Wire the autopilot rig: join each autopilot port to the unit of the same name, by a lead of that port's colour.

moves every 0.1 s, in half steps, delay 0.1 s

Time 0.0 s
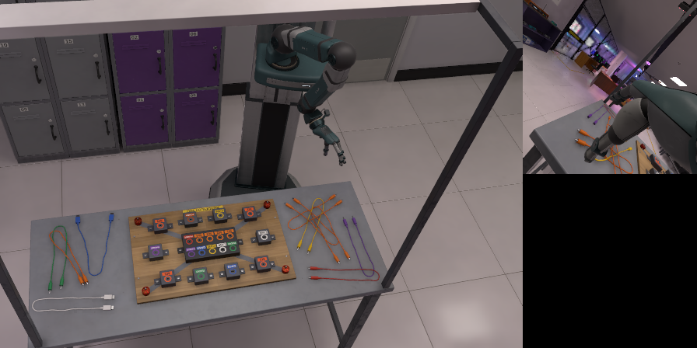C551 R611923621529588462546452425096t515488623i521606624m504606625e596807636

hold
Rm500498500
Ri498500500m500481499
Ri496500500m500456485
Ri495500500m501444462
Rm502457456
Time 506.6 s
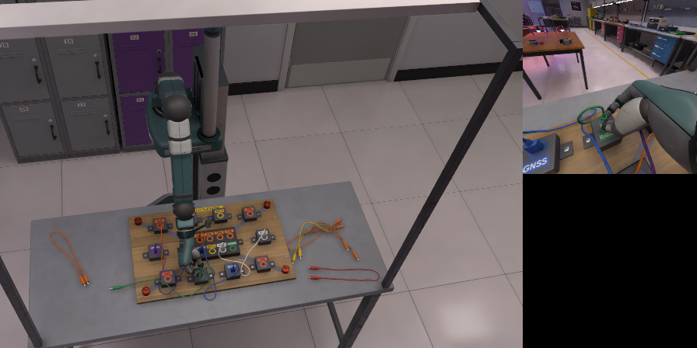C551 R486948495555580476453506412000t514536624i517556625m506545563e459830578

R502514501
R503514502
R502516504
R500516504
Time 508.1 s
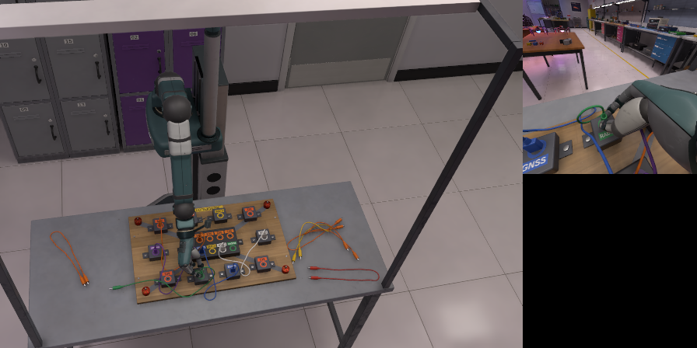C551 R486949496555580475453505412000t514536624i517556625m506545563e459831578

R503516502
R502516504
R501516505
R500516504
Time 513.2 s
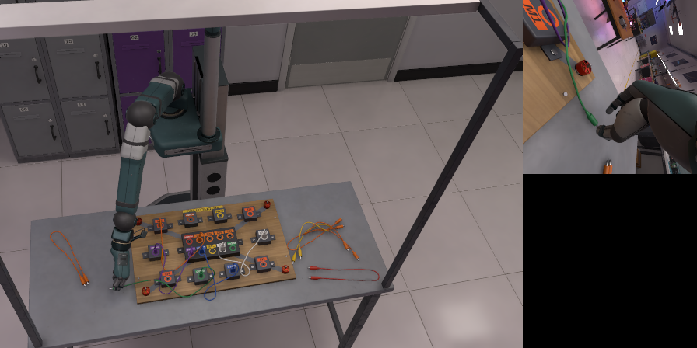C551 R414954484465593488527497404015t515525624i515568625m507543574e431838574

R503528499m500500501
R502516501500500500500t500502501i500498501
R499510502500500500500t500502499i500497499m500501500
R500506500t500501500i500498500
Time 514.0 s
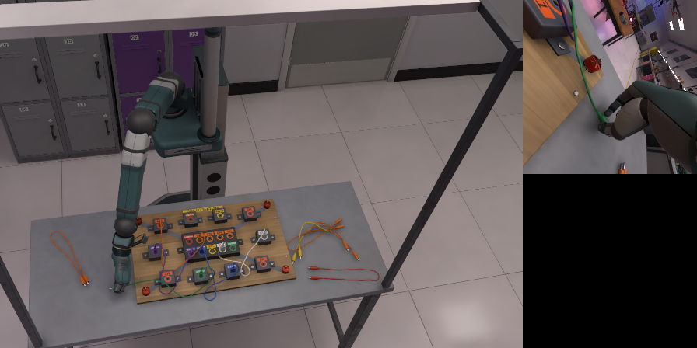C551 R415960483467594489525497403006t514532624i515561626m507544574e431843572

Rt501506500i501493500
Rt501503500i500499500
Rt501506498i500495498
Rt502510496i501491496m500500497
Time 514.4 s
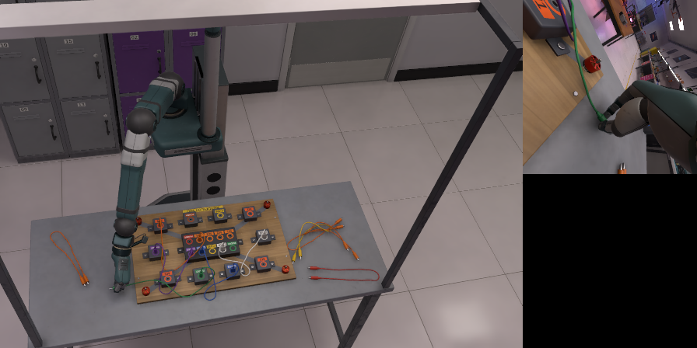C551 R415960483467594489525497403001t514534625i516557627m507544574e431843572

Rt502513495i502488495
Rt502512496m500500497
Rt502512497i502488496m500500497
Rm500500497
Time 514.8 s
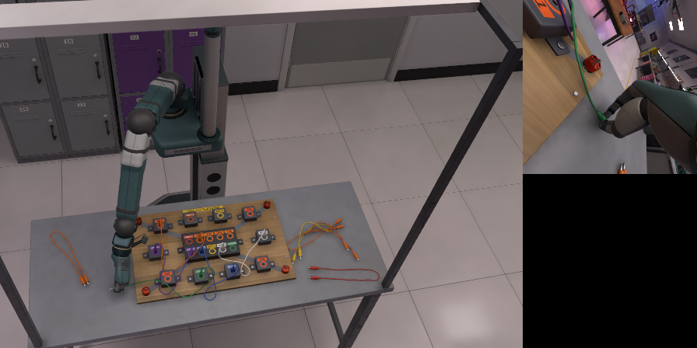C551 R415960483467594489525497403000t514535624i516556625m507544571e431843572

Rm500500497
hold
R499502502t502512496i502488495m500500497
R497486501
R492470498
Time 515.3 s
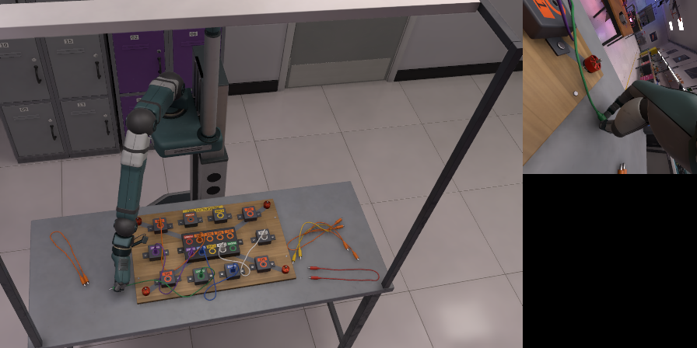C551 R415960483467594489525497403000t514535624i516556626m507544567e431843572

R472468481500504500500t502508498i502491497m500500497
R451482469500508500500t501505499i501494499
R436494458500508500500i501494498m500500499
R435500457500508500500m500500501
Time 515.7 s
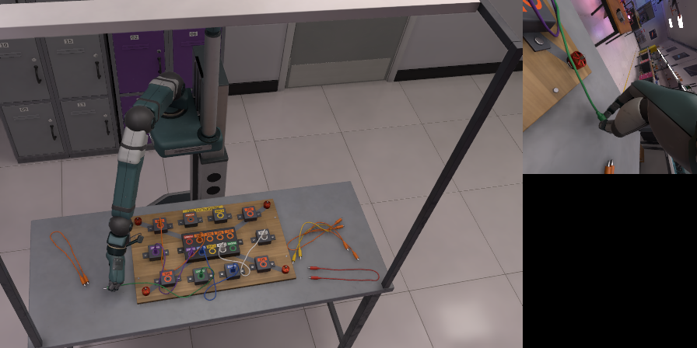C551 R410955480467594490522497402000t514535624i516557626m507544564e429842573

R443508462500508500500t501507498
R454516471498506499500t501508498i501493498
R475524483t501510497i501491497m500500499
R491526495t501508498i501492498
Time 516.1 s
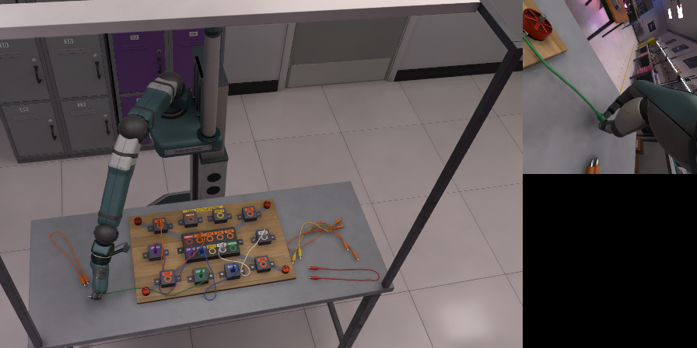C551 R398957472467594492517498401001t514535625i516556626m507544565e424852571

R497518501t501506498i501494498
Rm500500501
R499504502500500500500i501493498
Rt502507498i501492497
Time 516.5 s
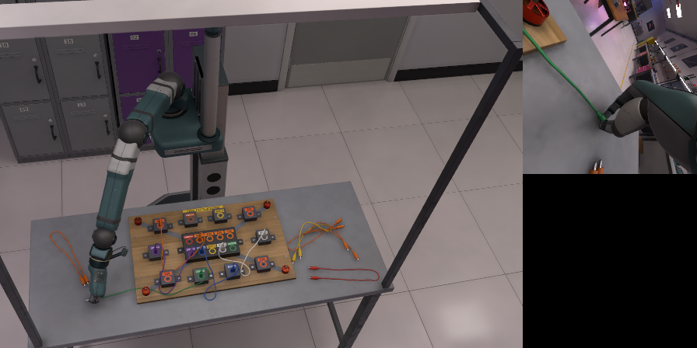C551 R397960471467594492516497401000t514535624i516557626m507544564e423855570

R502502501499498502500t502509498i502490497m500500499
R504502498497490510500t502511497i502489496
R505504496494482518500t502512497i502489496m500501498
R506506494493478524500t503513496i502489496
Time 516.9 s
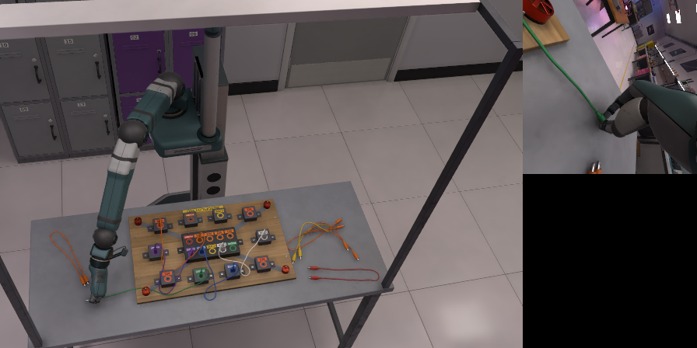C551 R397960470463592488521496402000t513536624i517555625m507544564e423855570

R509510493492476525500t503509498i501494498
R510514494492478525500t503503499i500498499m500499501
R509516496489480526500m500499503
R509518496488480525500
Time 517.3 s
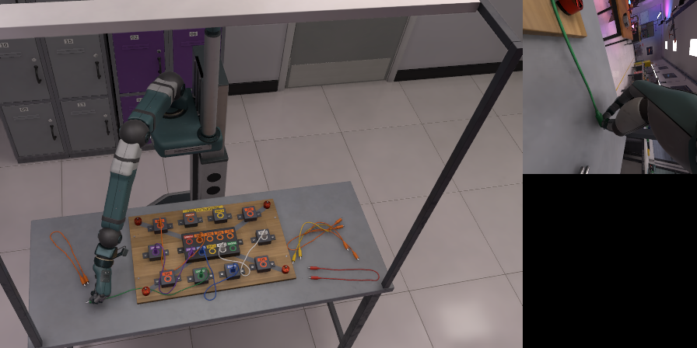C551 R397959468450583475537495407000t512540623i517551624m507545564e424855570

R509518496487482527500
R509518496485482526500t505505499i500496499m500500502
R509518496483484525500t506506499i501495499m500500501
R510520499483486525500i501494498
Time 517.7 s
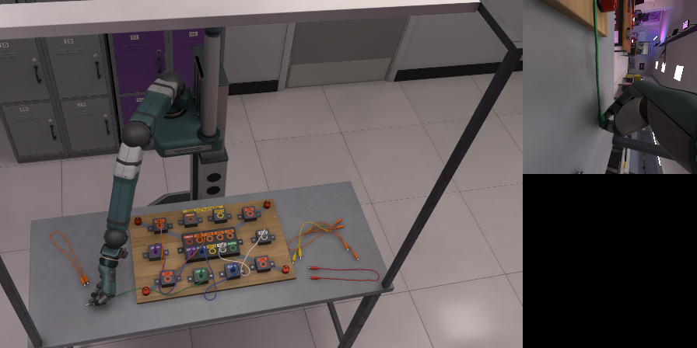C551 R398960467439569460550493413000t510538623i517552624m507544567e426857569

R508520498485488526500t506508498i501494498m500500498
R506518497491492516500t507509497i501493497
Rt507510497i501492497m500500497
Rm500501498
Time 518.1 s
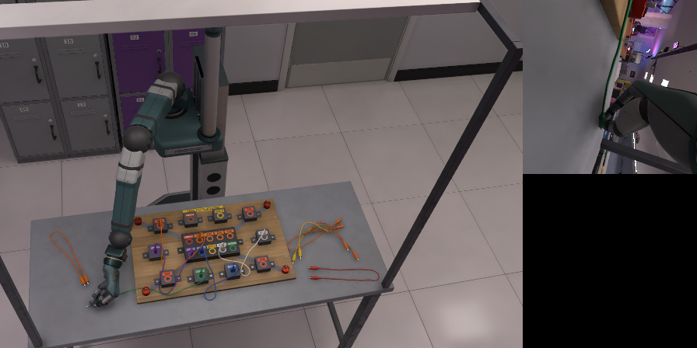C551 R399960466434556450556493418000t508539623i517551624m507544565e426861568

hold
Rt507506499i501495498
R503512502t502502500i500498499m500499500
Rt501498500i500501500m500499501
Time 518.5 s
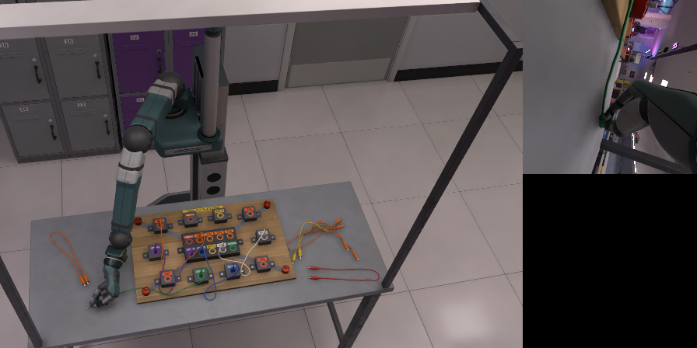C551 R399960466434555449557493418000t507540622i517551624m507545563e426861568

Rt501496500i500503500
Rt502493501i500505500
Rt507491502i499509500m500499504
Rt511490503i498511501m500500504
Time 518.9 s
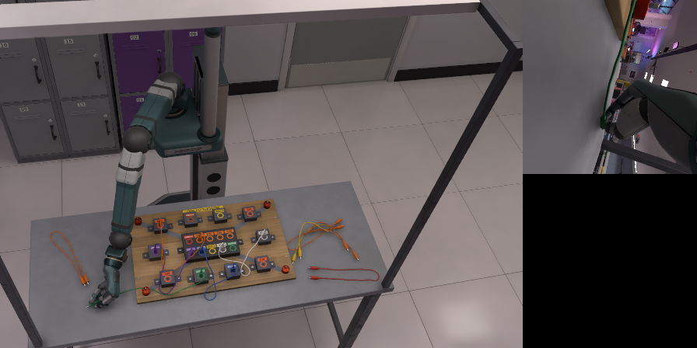C551 R399961466434556450557493418000t504537622i517554624m507544565e426861568

Rt514491503m499500504
Rt515495502i499503501
Rt509499501m500500502
Rt504507499i500497499m500500505
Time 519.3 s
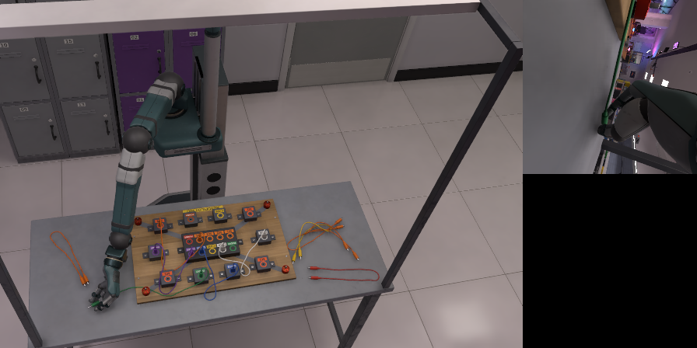C551 R399961466434556450557493418012t513527624i515564625m506544569e426861568

R502506501500500500500t503513497i501492497m500500502
Rt503518496i502488496m500500498
Rt504516496i502489497m500500497
Rt503513496i502489496m500500497
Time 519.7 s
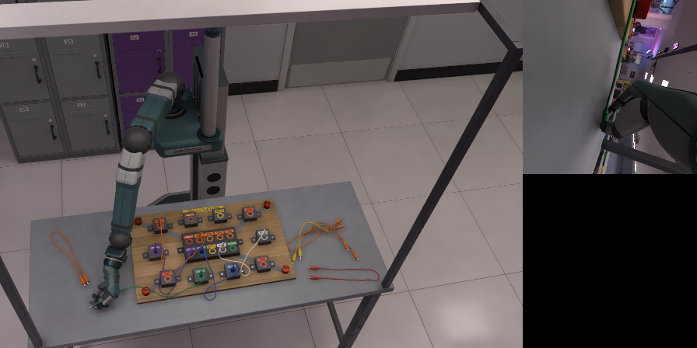C551 R399961466434555450557493418000t513536623i516558623m506544570e426861568

Rt503511497i502491497m500500497
Rm500500497
Rt503510497m500500497
Rt503509497i501492498m500500497
Ri500493498m500500497
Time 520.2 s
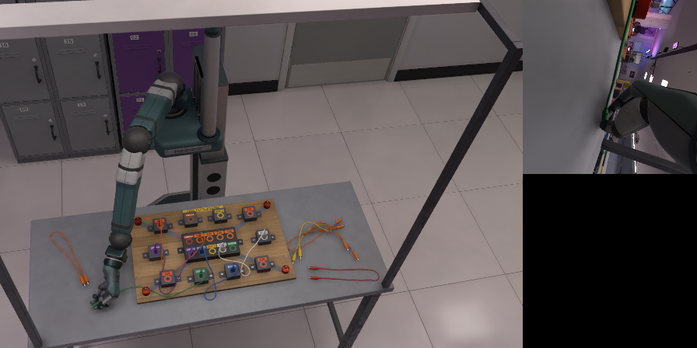C551 R399961466434555449557493418000t514536623i517558624m507544566e426861568

Rt502508498m500501498
R504500500i501492497m500501498
R507482500502500497500t503510497i502491497
R512462500501502491500
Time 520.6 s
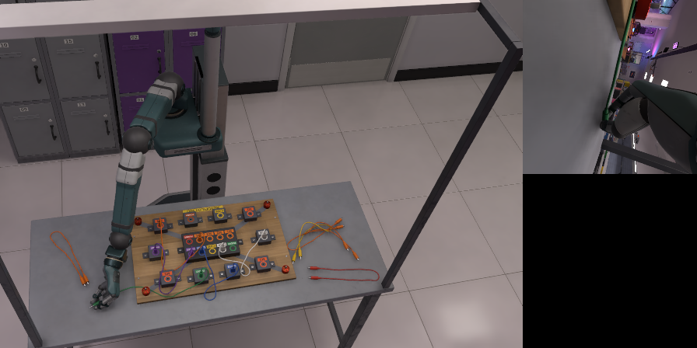C551 R399961466434556450557493418001t513536623i516558624m507545563e427861568

R521442500498506480500t502506498i501495498
R529436503498510471500t501503500i500498500
R531438502499512467500m500500501
R530444501499512467500m500500502
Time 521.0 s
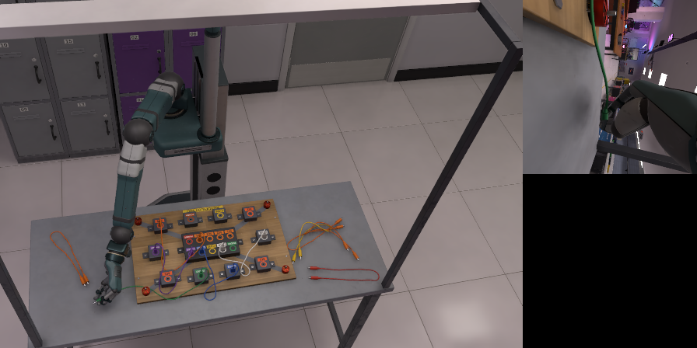C551 R404952466440564452552485416001t514536624i516559624m507545562e428851570

R525450501499514467500i500495499
R523454500499514467500t500505499
R523456500499514467500
R523456500500514468500
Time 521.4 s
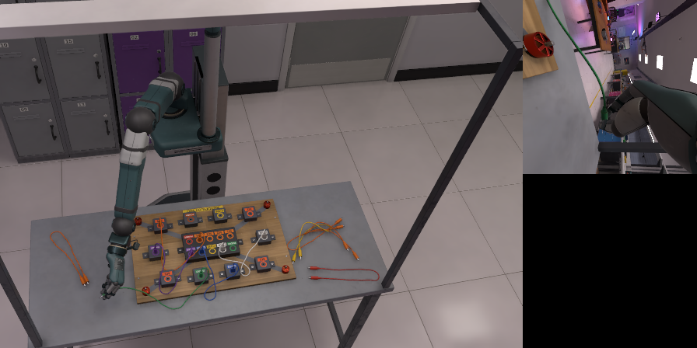C551 R410941467452576456538473412001t514536624i516559625m507545564e430841573

R522456499500514468500i501494498m500499501
R521458500500516468500
R521460500500516468500
R519458499500516468500
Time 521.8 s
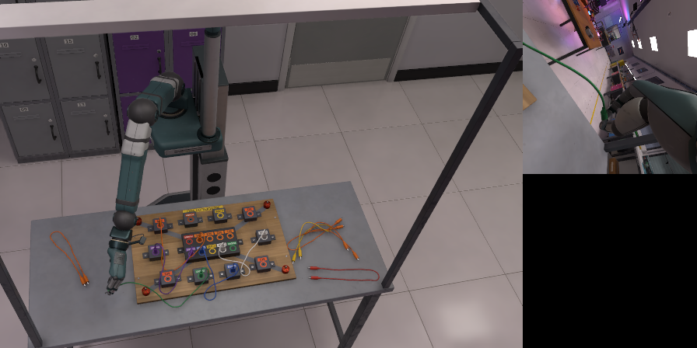C551 R415933467467586461521466408001t513536624i516558625m507544565e432834576

R518460501499516469500
R516464500498514471500
R513472501499512478500
R509484501501508487500
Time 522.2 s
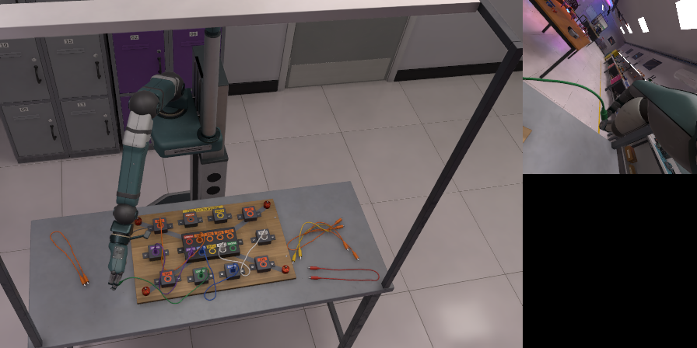C551 R419925467483591463503463407001t513536624i516558625m507544565e433828579

R504492500
hold
R500500500500500500500
hold
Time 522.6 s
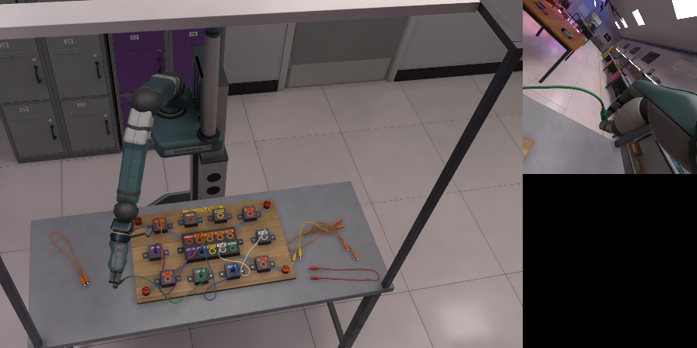C551 R421922467487592464497463407001t513536624i516558625m507544565e434827580

B499500500
B491500504
B476500510
B460499517
B450499522
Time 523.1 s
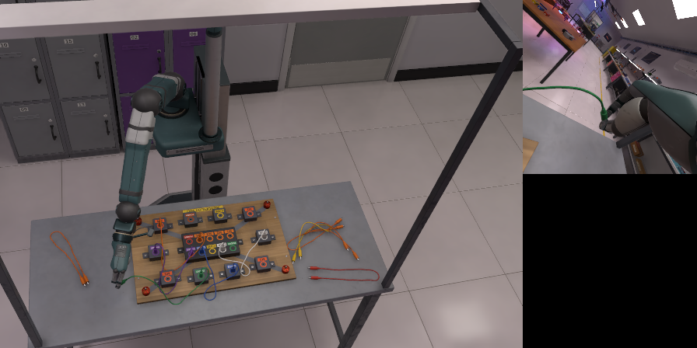C551 R425923468488593464498464407001t513536624i516558625m507544565e438827580

R505496503 B446499523
B449499521
R497500501 B458499518
B473499511
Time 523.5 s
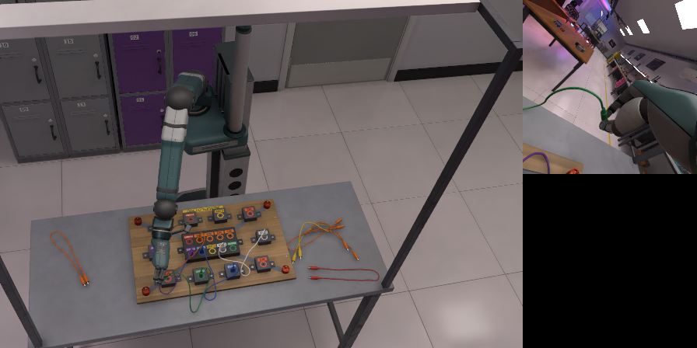C551 R459922473490592463504463407001t513536624i516558625m507544565e464827586

B488500503
B493500499
B487500498
B476500498
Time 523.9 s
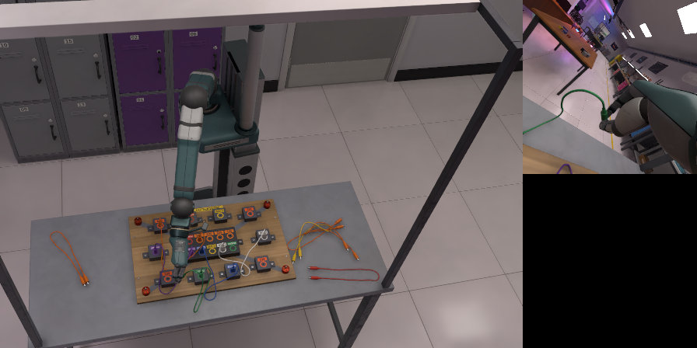C551 R469923475491592463506463407001t513536624i516558625m507544565e472827588

B466500499
B457500500
B450500500
B443500500
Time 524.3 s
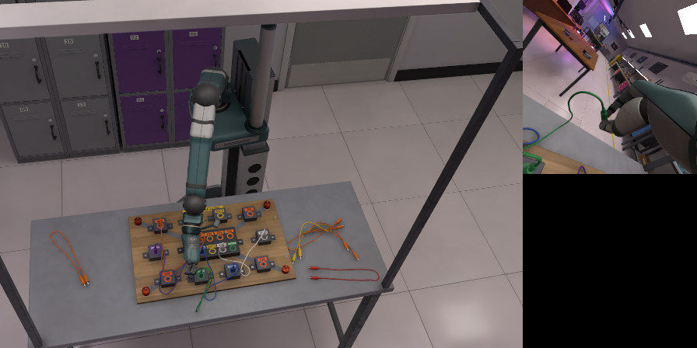C551 R481923479490592463505463407001t513536624i516558625m507544565e485827593

R502498501 B437500500
B433500500
B430500500
B429500500
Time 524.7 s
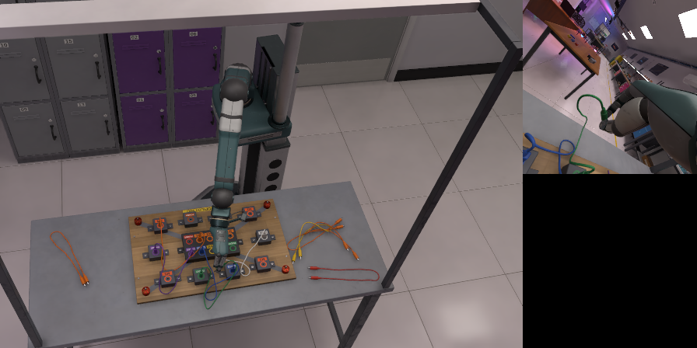C551 R505922488490592463505463407001t513536624i516558625m507544565e508827602

B428500500
B429500500
B432500499
B436500499
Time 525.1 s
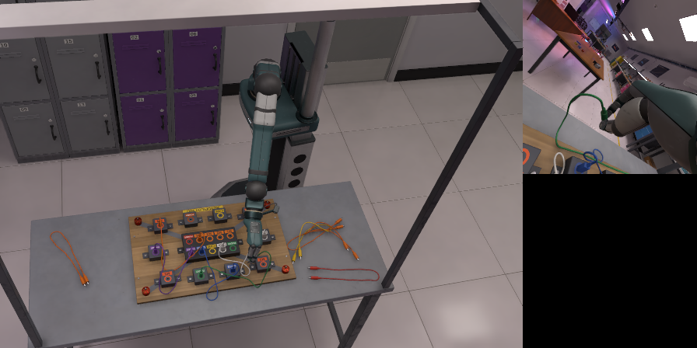C551 R533922499490592463505463407001t513536624i516558625m507544565e537827612

B440500499
B446500500
B454500500
B462500500
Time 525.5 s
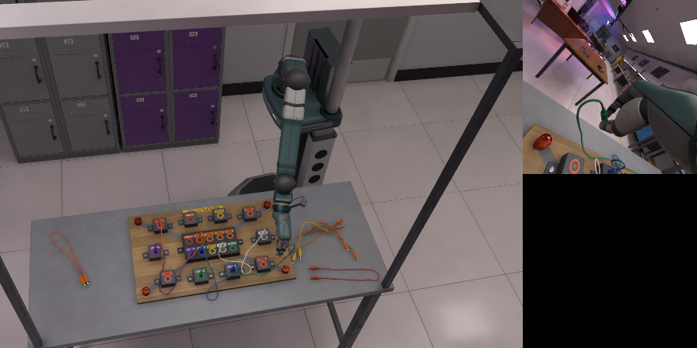C551 R557922508490592463505463407001t513536624i516558625m507544565e560827621

Rt500506498 B471500500
B480500500
B490500500
B494500494
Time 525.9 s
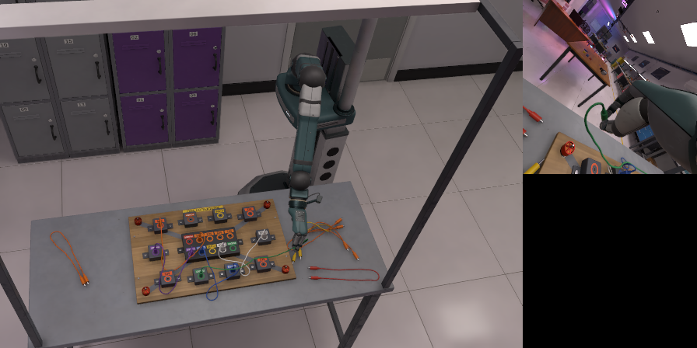C551 R569922512490592463505463407000t513536624i516558625m507544565e573827626

B488500480
R499500502 B476500461
R502498504 B466501446
B462502438
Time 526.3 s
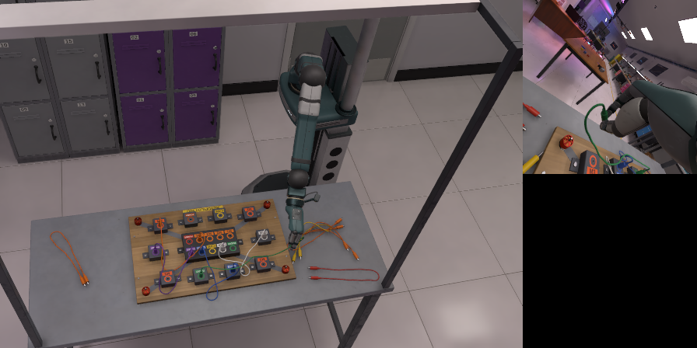C551 R564923515488593464500464407000t512536624i516558625m507544565e574827628

R497500501 B463502438
B468501449
B477501464
B489500483
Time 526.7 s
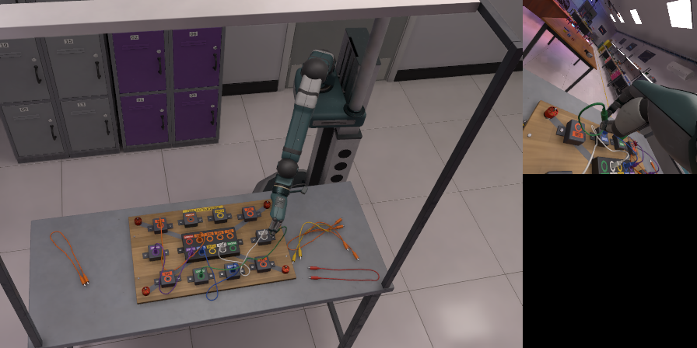C551 R547923527482592466484463408000t512536624i516558625m507544565e576827637

R498500499
R498500499
hold
hold
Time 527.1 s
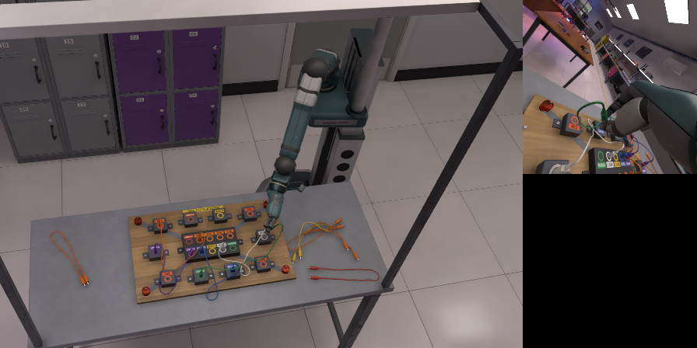C551 R544923529481592467482463409000t512536624i516558625m507544565e576827638

R500500500
hold
hold
hold
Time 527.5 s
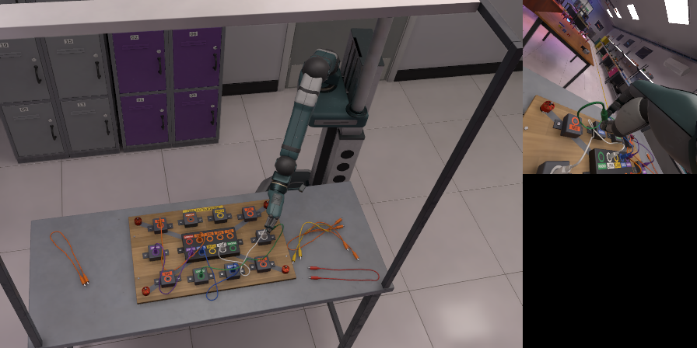C551 R545923529481592467482463409000t512536624i516558625m507544565e577827638

R494500499499504497500
R489500496498508492500
R478500490496514484500
R471500486493520477500
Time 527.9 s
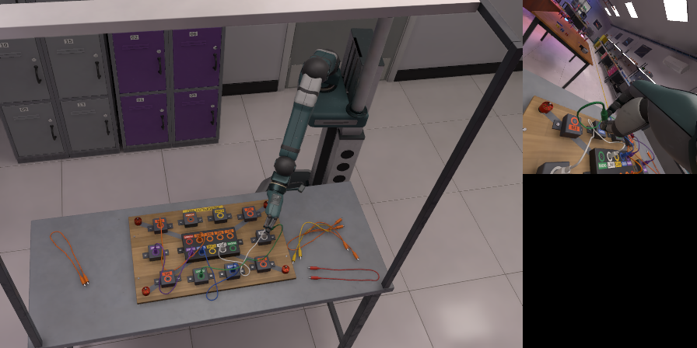C551 R544923529483593467479463409000t512536624i516558625m507544565e576828638

R465502484492522474500
R462502482491524472500
R462502482491524472500
R462504485491524472500t502505499
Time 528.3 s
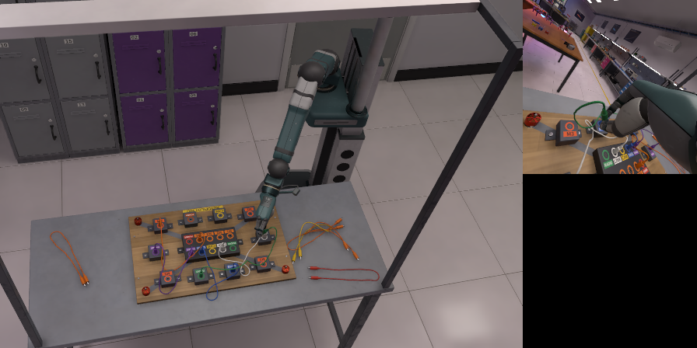C551 R538923525495593463459465416000t512536624i516558625m507544565e573832636

R460502486490524473500
R460504486488524472500
R460506488488524472500
R462510494488524472500
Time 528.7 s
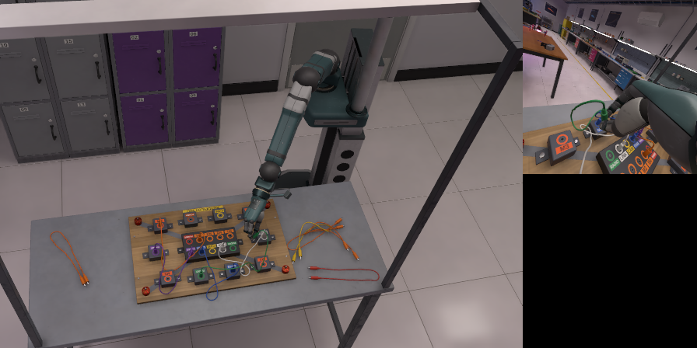C551 R530924521507590457438470428001t513535624i516558625m507544565e569837635

R462514501490524473500
R462518510490524473500
R463526520490526473500
R463532527487526474500
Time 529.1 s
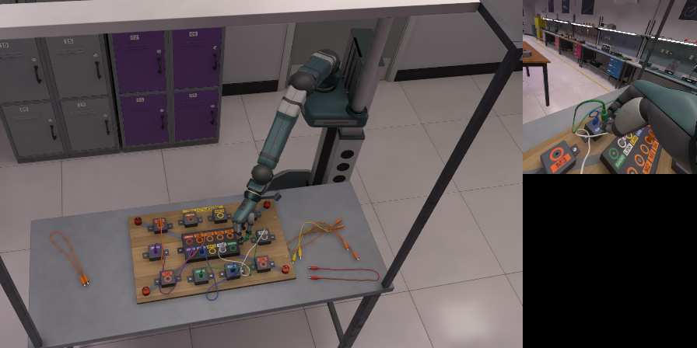C551 R523926521516584448421480442001t513535624i516558625m507544565e566842634

R465538533487526474500
R465544535490524478500
R471548525493518484500
R481548509495510493500
